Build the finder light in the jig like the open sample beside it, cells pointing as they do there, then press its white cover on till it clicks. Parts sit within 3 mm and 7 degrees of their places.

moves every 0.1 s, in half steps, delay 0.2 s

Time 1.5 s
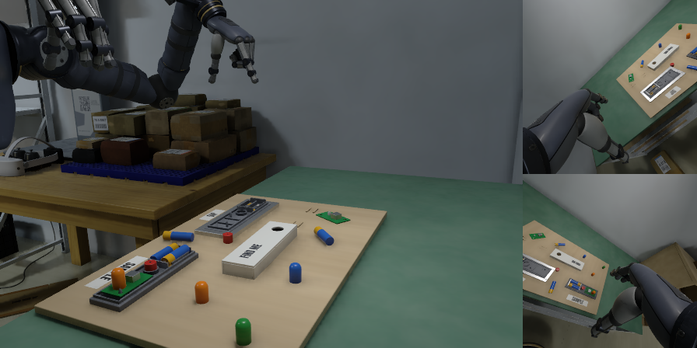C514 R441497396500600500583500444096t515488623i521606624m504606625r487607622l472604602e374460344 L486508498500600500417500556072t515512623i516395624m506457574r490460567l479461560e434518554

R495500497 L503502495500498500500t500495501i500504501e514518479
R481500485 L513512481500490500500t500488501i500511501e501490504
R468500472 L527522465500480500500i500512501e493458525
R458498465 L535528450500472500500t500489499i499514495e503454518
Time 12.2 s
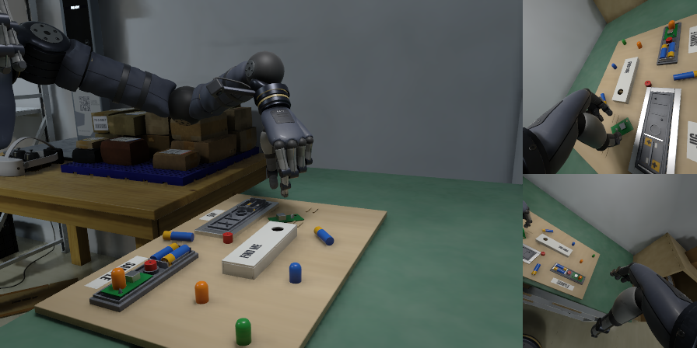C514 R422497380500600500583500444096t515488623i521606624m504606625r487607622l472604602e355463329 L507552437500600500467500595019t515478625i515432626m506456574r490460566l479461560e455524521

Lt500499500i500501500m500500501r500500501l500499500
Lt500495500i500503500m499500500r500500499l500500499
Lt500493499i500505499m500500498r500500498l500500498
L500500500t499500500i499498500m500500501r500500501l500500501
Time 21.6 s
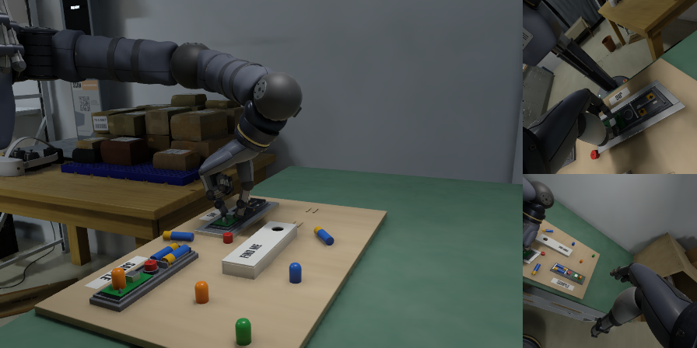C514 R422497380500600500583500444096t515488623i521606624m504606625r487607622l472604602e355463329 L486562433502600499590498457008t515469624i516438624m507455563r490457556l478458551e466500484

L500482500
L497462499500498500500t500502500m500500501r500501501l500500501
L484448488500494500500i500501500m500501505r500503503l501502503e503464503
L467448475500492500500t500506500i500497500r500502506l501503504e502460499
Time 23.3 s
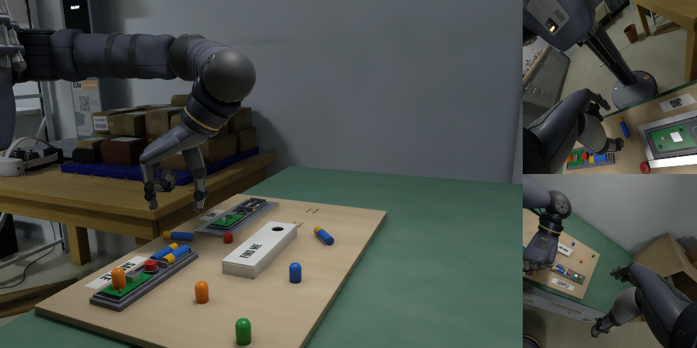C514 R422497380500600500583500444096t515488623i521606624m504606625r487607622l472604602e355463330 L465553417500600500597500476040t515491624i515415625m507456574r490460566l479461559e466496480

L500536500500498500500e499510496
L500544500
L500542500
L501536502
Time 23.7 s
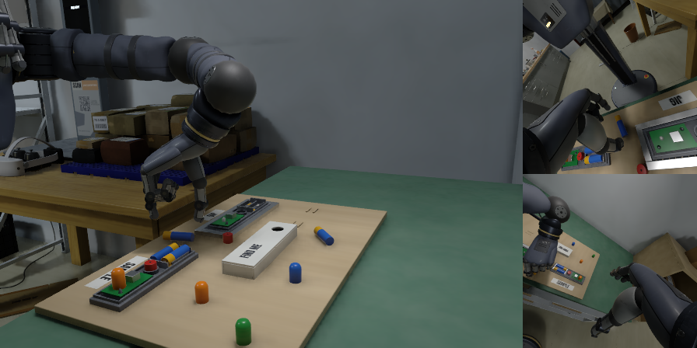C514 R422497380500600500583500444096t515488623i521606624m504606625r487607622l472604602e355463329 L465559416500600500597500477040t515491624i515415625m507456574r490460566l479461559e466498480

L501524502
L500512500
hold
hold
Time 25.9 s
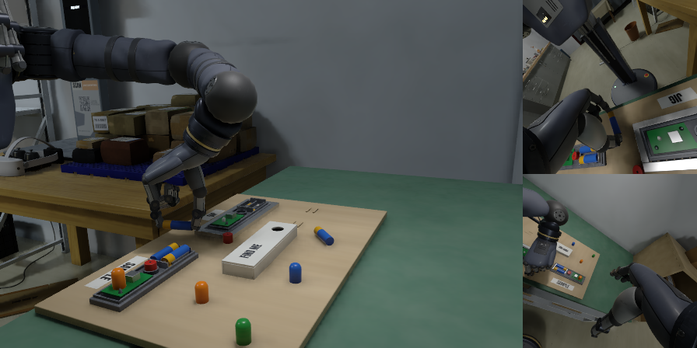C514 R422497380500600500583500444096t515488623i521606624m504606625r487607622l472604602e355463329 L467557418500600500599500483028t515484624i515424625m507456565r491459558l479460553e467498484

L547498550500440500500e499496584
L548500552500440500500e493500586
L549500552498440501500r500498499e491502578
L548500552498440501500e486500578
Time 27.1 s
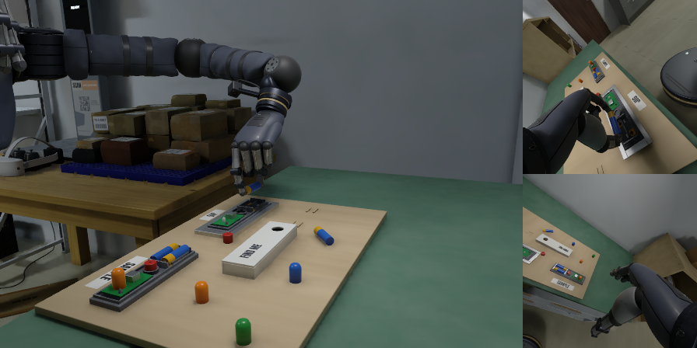C514 R422497381500600500583500444096t515488623i521606624m504606625r487607622l472604602e355463329 L496556449500600500545500589029t515484624i515424625m507455563r490457556l478459551e459496528

hold
hold
L500498500
hold
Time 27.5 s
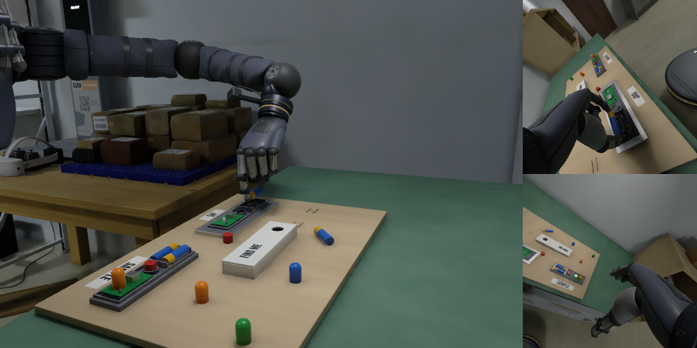C514 R422497380500600500583500444096t515488623i521606624m504606625r487607622l472604602e355463329 L496558450500600500544500590029t515484624i515424625m507455563r490457556l478459551e459497528

hold
hold
hold
L500506500496500501500
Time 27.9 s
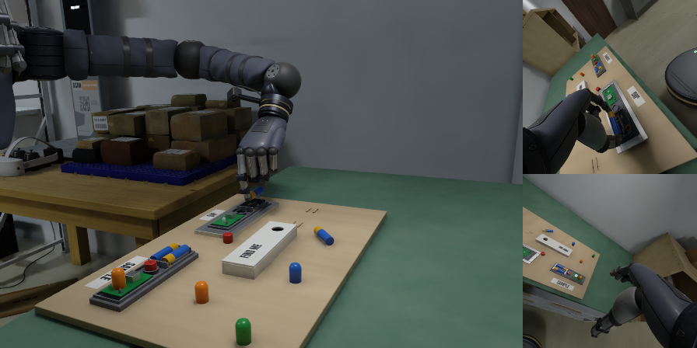C514 R422497380500600500583500444096t515488623i521606624m504606625r487607622l472604602e355463329 L496557450500600500544500590029t515484624i515424625m507455563r490457556l478459551e459497528

L503512497492500502500
L503514497
L500510500499500503500
L499506503500500500500
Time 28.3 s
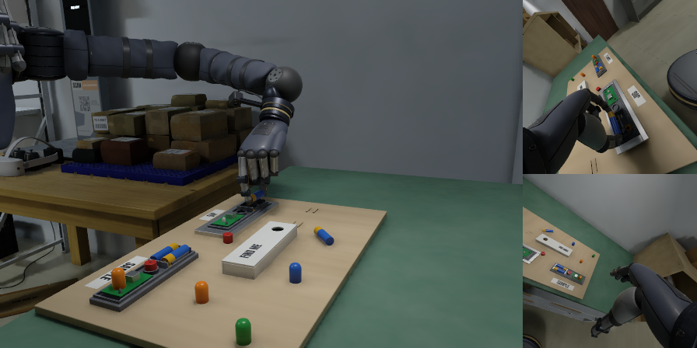C514 R422497380500600500583500444096t515488623i521606624m504606625r487607622l472604602e355463329 L497560449499600496544504590029t515484624i515424625m507455563r490457556l478459551e459498528

L501504502503500497500
L500504500507500496500
L499502498508500498500
hold
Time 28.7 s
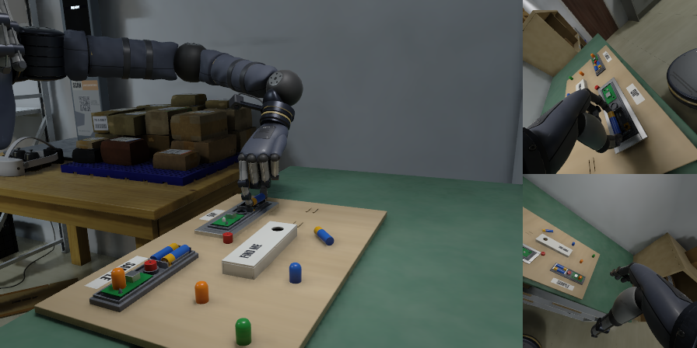C514 R422497380500600500583500444096t515488623i521606624m504606625r487607622l472604602e355463329 L497561449500600499544501590029t515484624i515424625m507455563r490457556l478459551e459498527

L500500500
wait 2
Lt501491499i501509499
Lt500501500i500501500
Lt500502500i500499500
Lt500502500i500497500
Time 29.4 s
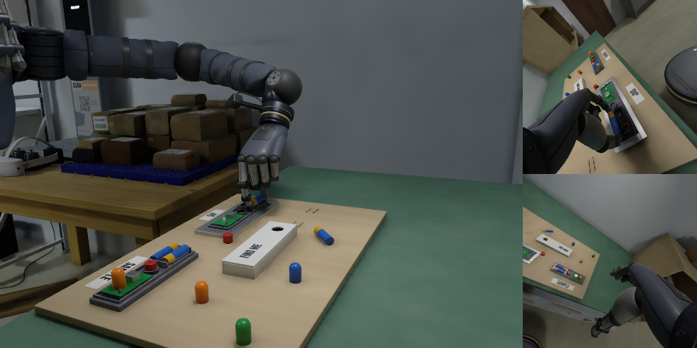C514 R422497380500600500583500444096t515488623i521606624m504606625r487607622l472604602e355463329 L497561449500600500544500590030t515485624i516424625m507455563r490457556l478459551e460498527

Lt500503500i500496500
Lt500504500i500495500m500501503r500501502l500501502
Lt500503500m500500506r500503503l500501504
Lm500500506r500501505l500501503
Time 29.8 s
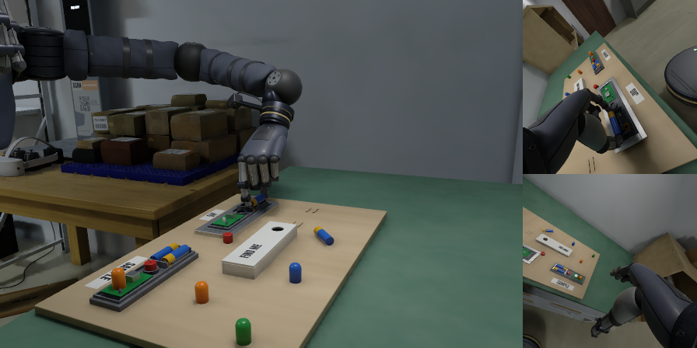C514 R422497380500600500583500444096t515488623i521606624m504606625r487607622l472604602e355463329 L497561449500600500544499590035t515487624i515420625m507455563r490457556l478459551e460498527

Lm500500506r500501503l501501505
Lm500501505r500499505
L500496500m500501504r500501505l501501504
L500490500l500500502
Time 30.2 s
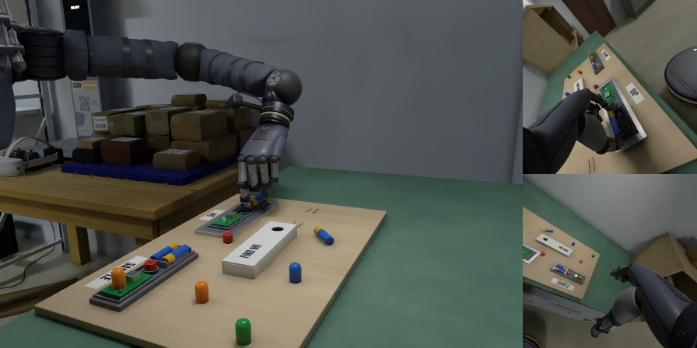C514 R422497380500600500583500444096t515488623i521606624m504606625r487607622l472604602e355463329 L497561449500600501544499590038t515490624i515418625m507456571r490459561l479460556e460498527

L498484501r500501503
L498482501t500499500l500500501
L498486501
hold
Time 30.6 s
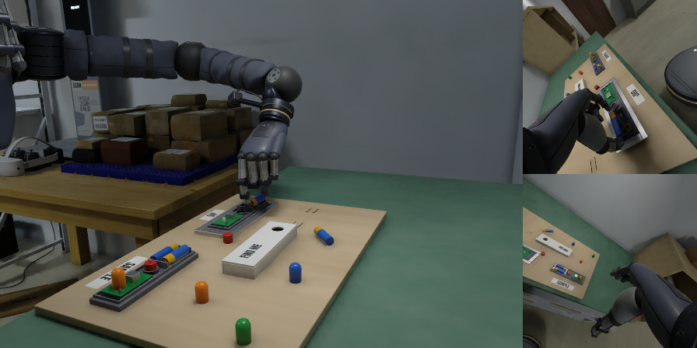C514 R422497380500600500583500444096t515488623i521606624m504606625r487607622l472604602e355463329 L497559449500600500544499590038t515490624i515418625m507457574r490460566l479461559e460497527

hold
Lt500496500i500504500
Lt500489500i500512500
Lt500489500
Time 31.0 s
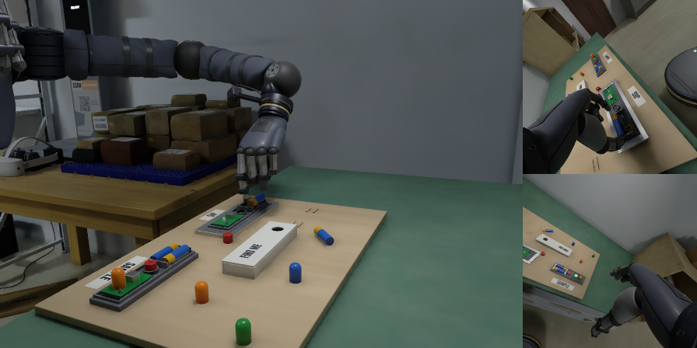C514 R422497380500600500583500444096t515488623i521606624m504606625r487607622l472604602e355463329 L497557449500600500544499590036t515489624i515418625m507457574r490460566l479461560e459497527

Lt500489500i500511500
Lt500492500i500505500
Lt500497500i500504500
Lt500501500i500501500
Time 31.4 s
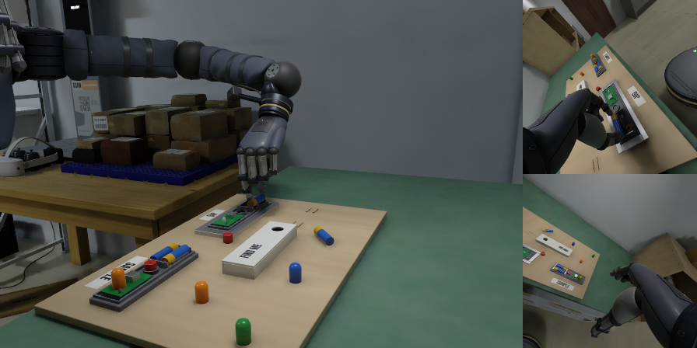C514 R422497380500600500583500444096t515488623i521606624m504606625r487607622l472604602e355463329 L497557449500600500544499590017t515476625i515431625m507457574r490460566l479461560e459497527

Lt500496499i500506499r500500499l500500499
Lt500499500i499500500r499500500l501500500
L500506500t500493499i500506499r500500499l500500499
L500512500t499500500i500498500r500500501l500500501e501496497
L500516500
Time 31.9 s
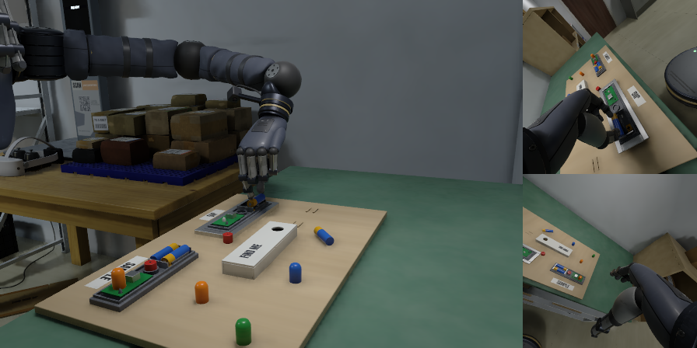C514 R422497380500600500583500444096t515488623i521606624m504606625r487607622l472604602e355463329 L497558449500600500544499590012t515473624i515435625m507457574r490460566l479461559e459497527

L501520502i500497501
L501526502t499502500i499496501
L501526502t499503501r500500499l500500499
L501524502t499503501i499495501
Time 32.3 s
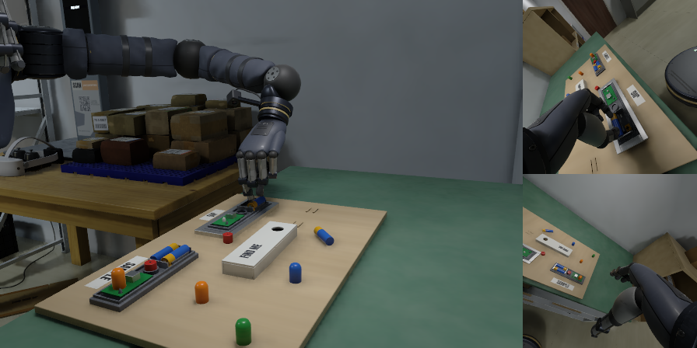C514 R422497380500600500583500444096t515488623i521606624m504606625r487607622l472604602e355463329 L496559449501600500544500590010t515471624i516436625m507457574r490460567l478461560e460497527

Lt499503501
L503524501501500502500i499494501
Lt499504501i499493502
L503520501t499508502i499490502
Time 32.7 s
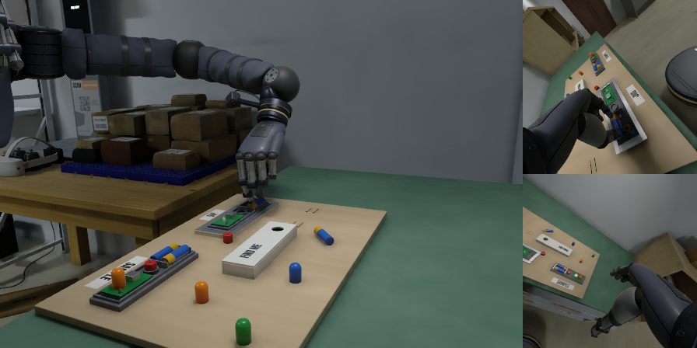C514 R421497381500600500583500444096t515488623i521606624m504606625r487607622l472604602e355463329 L496560449501600500544500590010t515472624i515436625m507457574r490460566l478461559e460497527

L503500501i499489502
L506476498501498502500t499511501i499486501
L518454478500488500500t500516499i500485499
L531448457500474500500t501514499i501488499
L544466434500462500500t501509499i501493499e519486454
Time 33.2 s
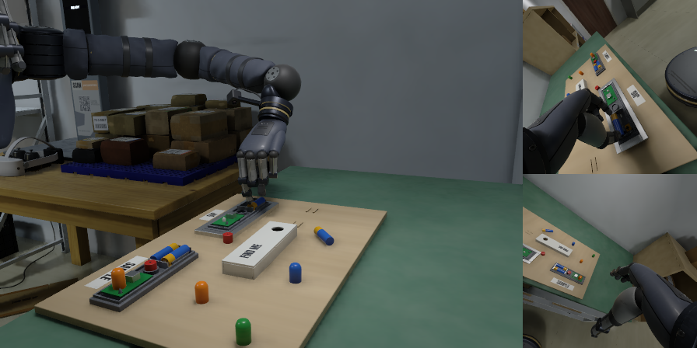C514 R422497380500600500583500444096t515488623i521606624m504606625r487607622l472604602e355463329 L498556448500600500542500591025t514480625i515424626m507457574r490460566l478461559e460496526

L559490419500454500500i500498500e523488438
L565500413500450500500e524492428
L565502413499450498500e517494428
L560500417499452498500e514492424
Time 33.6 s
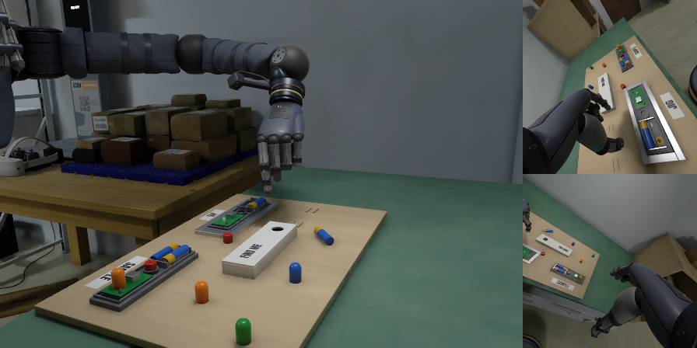C514 R422497380500600500583500444096t515488623i521606624m504606625r487607622l472604602e354463329 L510551431499600501508499600041t515491624i515415625m507457574r490460566l478461559e465493513

L554500425499454498500
L540506446499466498500
L523512468499482498500
L511512488499492498500
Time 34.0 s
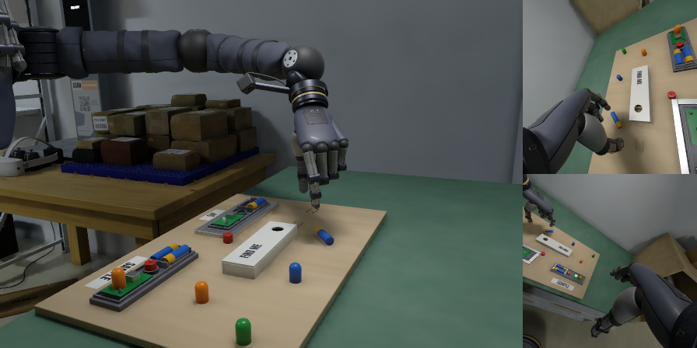C514 R422497380500600500583500444096t515488623i521606624m504606625r487607622l472604602e355463329 L522551415499600500476499597041t515492624i515415625m507457574r490460566l478461559e467493498

hold
L498500501
hold
hold
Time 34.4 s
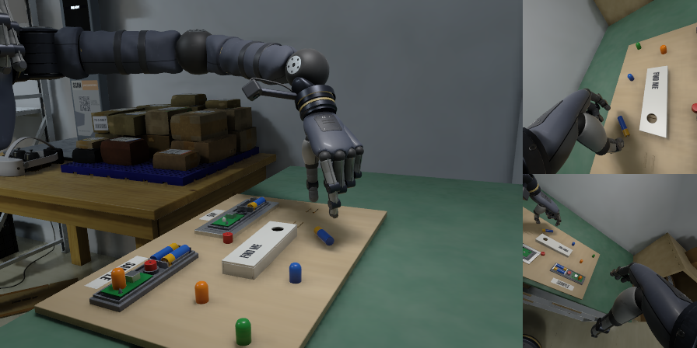C514 R422497380500600500583500444096t515488623i521606624m504606625r487607622l472604602e355463329 L523553414500600500473500596041t515492624i515415625m507457574r490460566l478461559e467493496

hold
hold
hold
L502516499500502500500
L502534499
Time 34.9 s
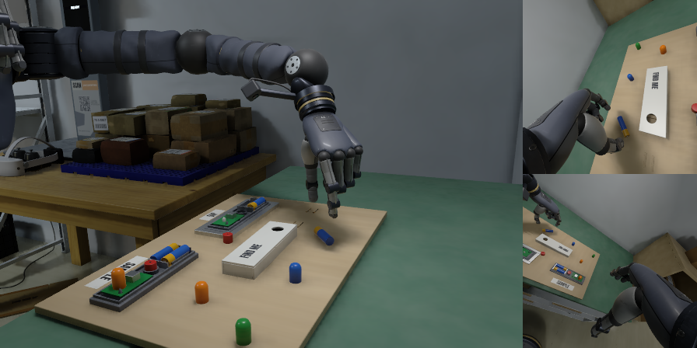C514 R422497380500600500583500444096t515488623i521606624m504606625r487607622l472604602e355463329 L523553413500600500473500596041t515492624i515415625m507457574r490460566l478461559e467493496

L502546499
L502544499
L500536500
L500522500
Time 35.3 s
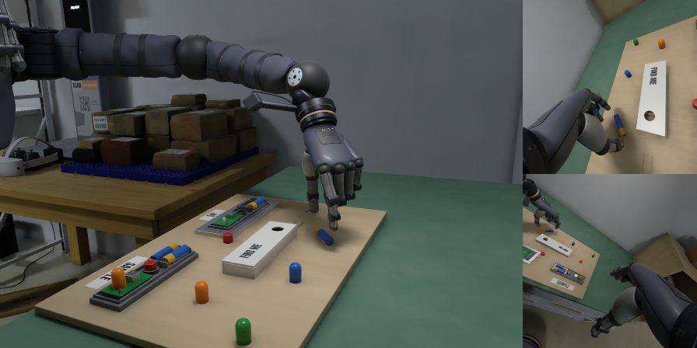C514 R422497380500600500583500444096t515488623i521606624m504606625r487607622l472604602e355463329 L524560413500600500474500597041t515492624i515415625m507457574r490460566l478461559e467498494

L498512501
hold
L500500500
hold
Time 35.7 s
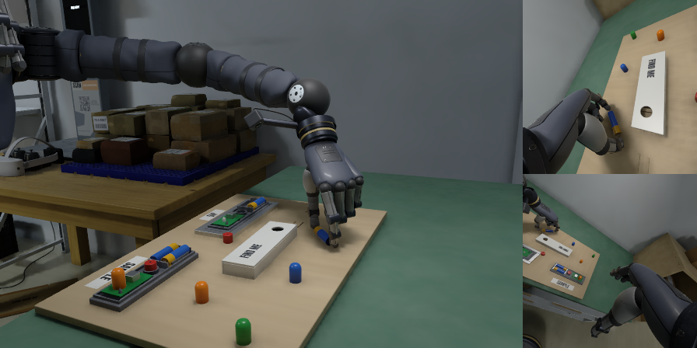C514 R422497380500600500583500444096t515488623i521606624m504606625r487607622l472604602e355463329 L524565413500600500474500597041t515492624i515415625m507457574r490460566l478461559e467500493

Lt500495500i500504500
Lt500487500i500512500
Li500512500
Lt500497500i500503500
Lt500493499i501507499m500500498r500500498l501500499
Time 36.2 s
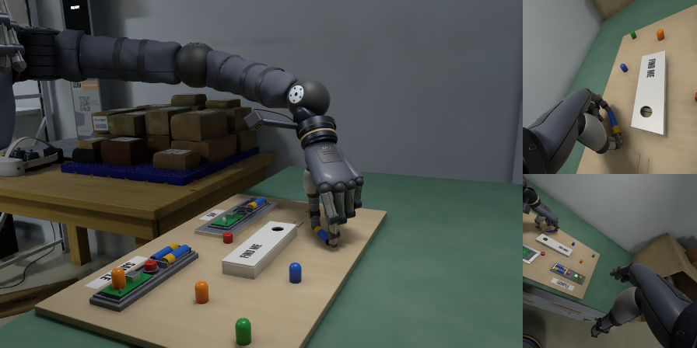C514 R422497380500600500583500444096t515488623i521606624m504606625r487607622l472604602e355463329 L524565413500600500474500597029t515484624i515422626m507457574r490460566l478461559e467500493

Lt501486498i502513498m500500497r500500497l501500497
Lt501484497i502516497m500500497
Lt502482497i502518497m500500497r500500497
Lm500500497r500500497l501499498
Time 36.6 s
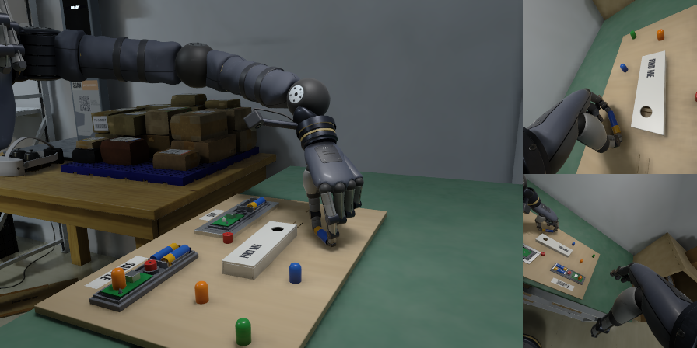C514 R422497380500600500583500444096t515488623i521606624m504606625r487607622l472604602e355463329 L524565413500600500474500597028t515483624i515423625m507457570r490460563l479461556e467500493

Lt501482497m500500497l501499498
Lm500500497r500500497l500499498
L500496500
L500478500m500500497r500499497l500500498e499482504
L497460503500502500500e501472510
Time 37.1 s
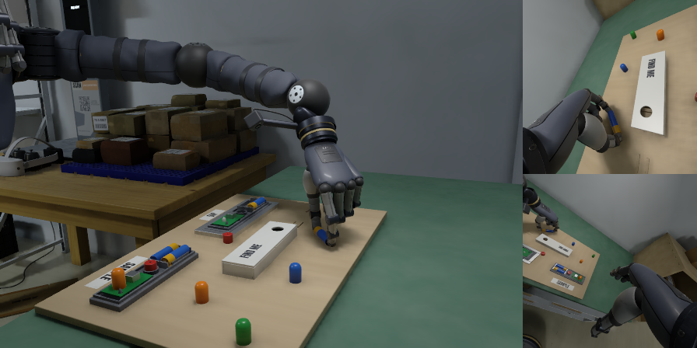C514 R422497380500600500583500444096t515488623i521606624m504606625r487607622l472604602e355463329 L524565413500600500474500597028t515483624i515423625m507457567r490460560l479460554e467500493

L483452520500512500500m500499497l500499498
L467458542500522500500
L454474560500532500500t502482497r499499499
L443492572500538500500
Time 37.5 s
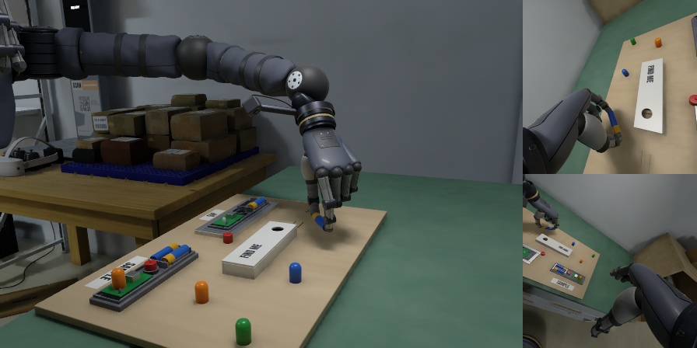C514 R422497380500600500583500444096t515488623i521606624m504606625r487607622l472604602e355463329 L521556416500600500480500598028t515483624i515423625m507456564r490459557l479459552e467495500

L440500575501540502500e485500574
L439500573501542502500m500499499r500499499l500499499e481498569
L439500573501542502500e477502568
L439502573501540502500e477504562
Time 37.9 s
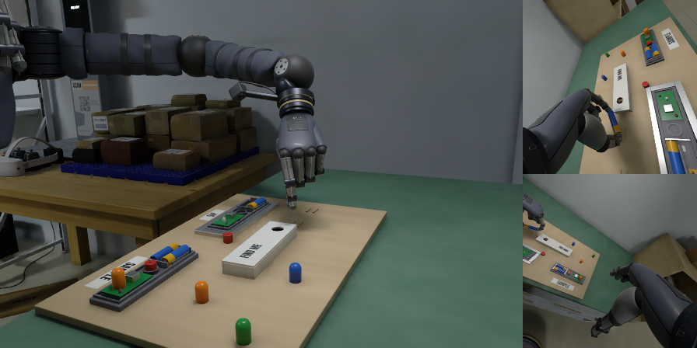C514 R422497380500600500583500444096t515488623i521606624m504606625r487607622l472604602e355463329 L507554434501600500512500599028t515483624i515423625m507455563r490458557l478458552e463495517

L442502570501538502500e479502553
L450504562501534502500e480500544
L467512542501524502500
L483520520501512502500
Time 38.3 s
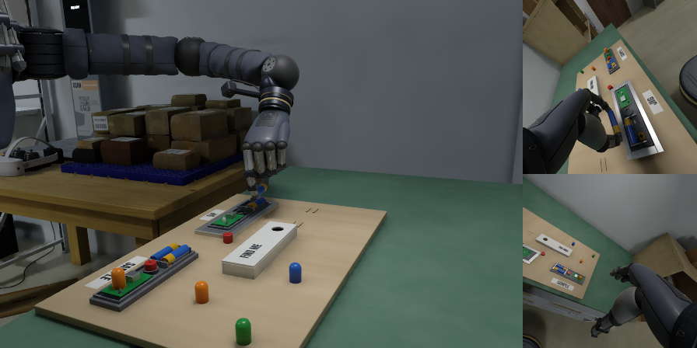C514 R422497381500600500583500444096t515488623i521606624m504606625r487607622l472604602e355463329 L495554449501600500540500592029t515483624i515423625m507455562r490458556l478458551e458495530

L495516506
hold
L500500500
hold
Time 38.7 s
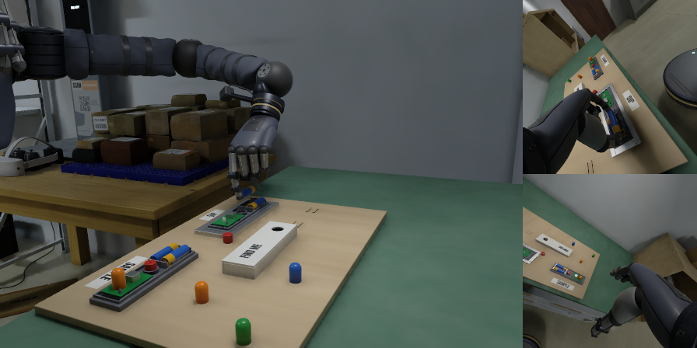C514 R422497380500600500583500444096t515488623i521606624m504606625r487607622l472604602e355463329 L493557451500600500544500590029t515483624i515423625m507455562r490458556l478458551e458496531

hold
hold
hold
L500504500505502496500
L501510502509502495500
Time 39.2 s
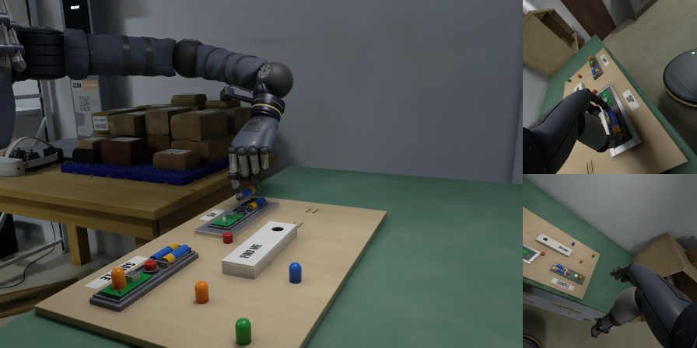C514 R422497380500600500583500444096t515488623i521606624m504606625r487607622l472604602e355463329 L493557451500600500544500590029t515483624i515423625m507455562r490458556l478458551e458496531

L501512502
L500510500
L499508498
L499504498496500501500
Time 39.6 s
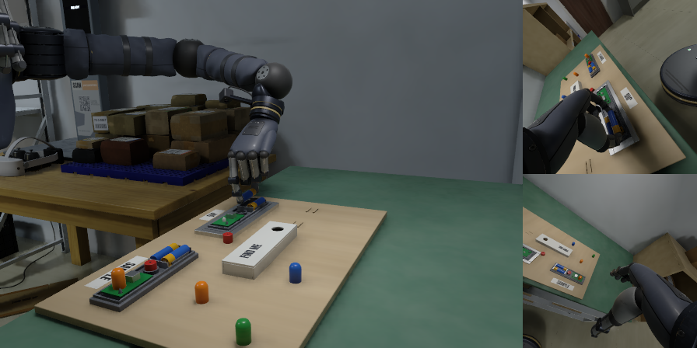C514 R422497380500600500583500444096t515488623i521606624m504606625r487607622l472604602e355463329 L493560452502600504545496589029t515483624i515423625m507455562r490458556l478458551e458496530

L500502500494500502500
L501502502492500502500
hold
hold
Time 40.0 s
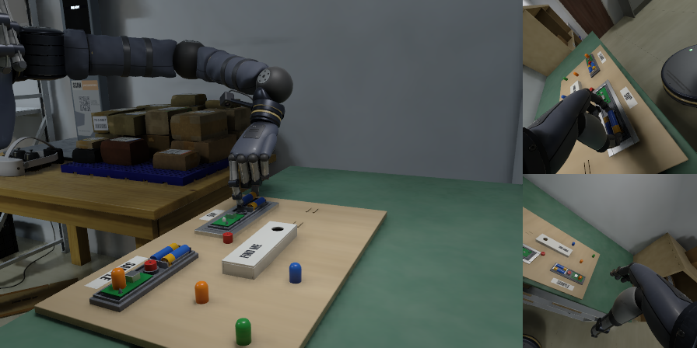C514 R422497380500600500583500444096t515488623i521606624m504606625r487607622l472604602e355463329 L493560451501600501545499589029t515483624i515423625m507455562r490458556l478458551e458497531

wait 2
L500500500
Lt501491499i501509499
Lt501500500i500501500
Lt500502500i500499500
Lt500503500i500497500
Lt499503500i500496500
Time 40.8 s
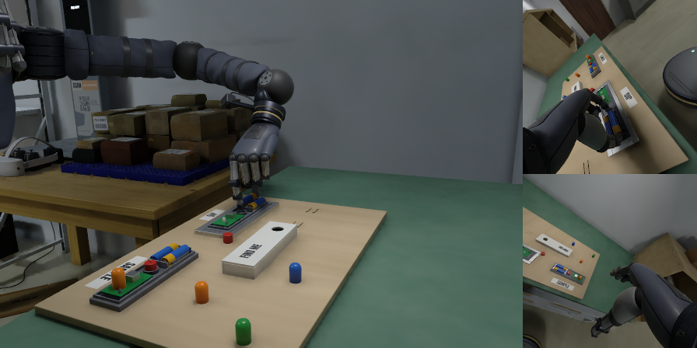C514 R422497380500600500583500444096t515488623i521606624m504606625r487607622l472604602e355463329 L493561452500600499545500589031t516484625i515422626m507455562r490458556l478458551e458497531

Lt500505500i500495500m500501503r500501502l500501501
Lt500504500i500497500m500502507r500503503l501502504
Lt500502500m500502508r500501506l500501503
L500496500m500501507r500501504l501502505
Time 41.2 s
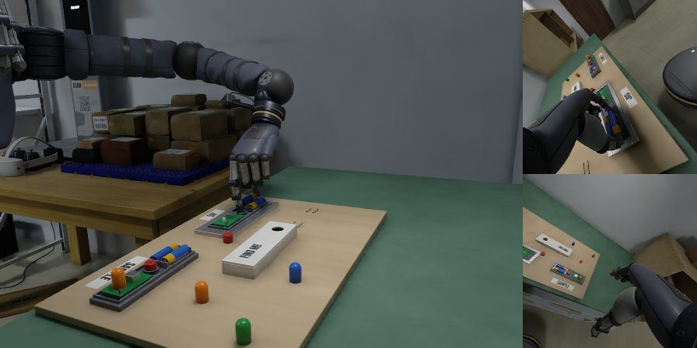C514 R422497380500600500583500444096t515488623i521606624m504606625r487607622l472604602e355463329 L493561452500600500545500589037t516489625i515417626m507456565r490459558l478459552e458497531

L498490501m500500505r500500503l500500503
L498484501r500500502l500500503
L498482501500498500500m499500502r500500502l500500502
L498488501r500500502
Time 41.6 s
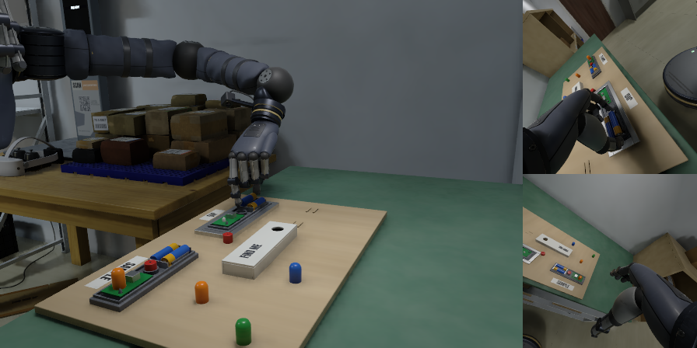C514 R422497380500600500583500444096t515488623i521606624m504606625r487607622l472604602e355463329 L493559452500600500545500589037t516489625i515417626m507457573r490460562l478460557e458497531

Lr500500502
Lr500500502l500500501
L500500500t500496500i500504500r500500502l501501501
Lt500488500i500512500
hold
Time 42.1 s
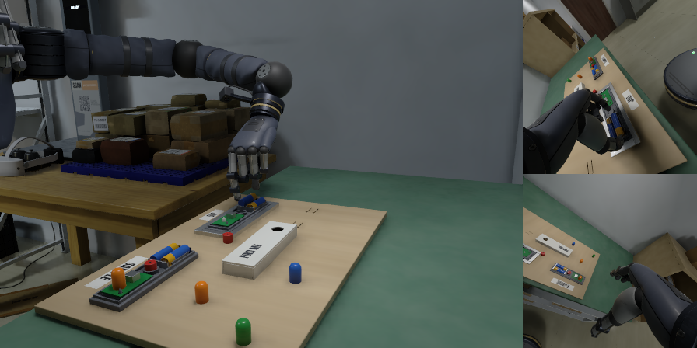C514 R422497380500600500583500444096t515488623i521606624m504606625r487607622l472604602e355463329 L493557452500600500544500590035t516488625i515419626m506457574r490460566l479461559e457496532

Lt500490500i500512500
Lt500497500i500506500
Lt499497500i499505500
Lt499496500
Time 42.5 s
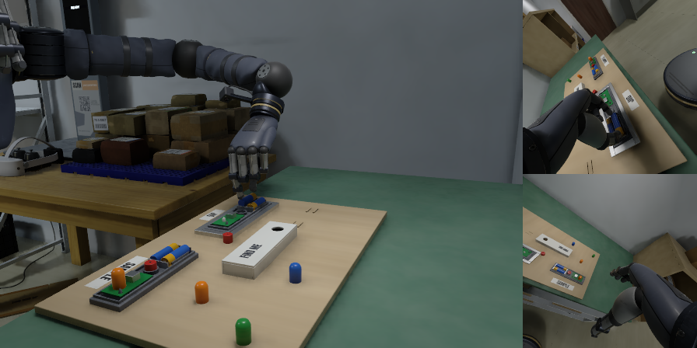C514 R422497380500600500583500444096t515488623i521606624m504606625r487607622l472604602e355463329 L493557452500600500544500590018t516477625i516431626m506457574r490460566l479461559e457496532

Lt500496499i500506499
Lt500498500i500501500
L500506500t500499500
L500512500i500498500
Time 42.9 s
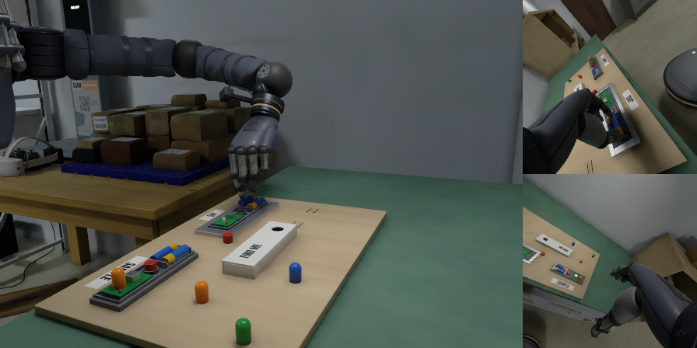C514 R422497380500600500583500444096t515488623i521606624m504606625r487607622l472604602e355463329 L493557452500600500544500590012t515473624i515435626m506457574r490460566l479461559e457496532

L500516500
L500522500
L500526500i499498500
L501528502503500501500
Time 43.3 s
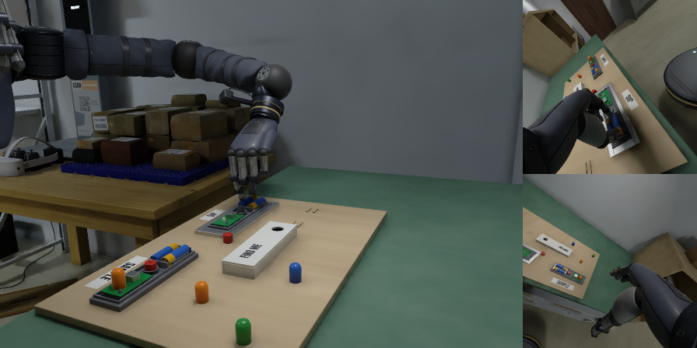C514 R422497380500600500583500444096t515488623i521606624m504606625r487607622l472604602e355463329 L492559451501600499544501590013t515474625i516435625m506457574r490460566l479461559e457497531

hold
Li499497501
hold
hold
L503506501t500502500i499493501
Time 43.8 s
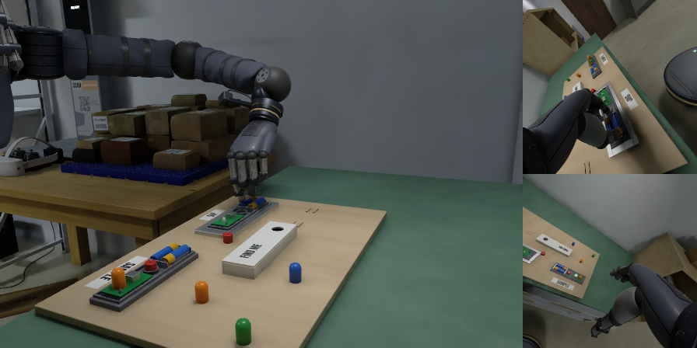C514 R421497380500600500583500444096t515488623i521606624m504606625r487607622l472604602e355463329 L492559451501600500544500590013t515474624i515435625m506457574r490460566l479461559e458497531

L503488501t500503500i499492501
L502474499
L498466501i500499500e501482502
L496476501i500502499
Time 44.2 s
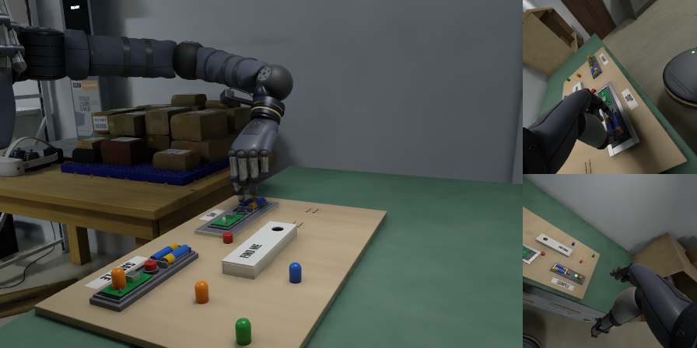C514 R423497380500600500583500444096t515488623i521606624m504606625r487607622l472604602e355463329 L493557451500600500544500590019t515476624i515428626m506457574r490460566l479461559e457497531

hold
Li500502500
Li500501500
hold
